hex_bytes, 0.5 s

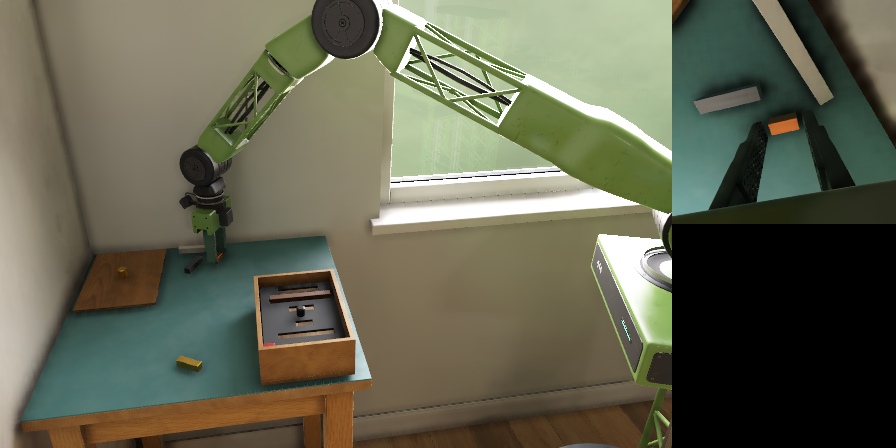R -289 670 1154, 0 100 0, 26 0 96, 40. Base. Camera 681, 0 45 89, 100 0 0

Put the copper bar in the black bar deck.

7FE801833800800800D1E800800800
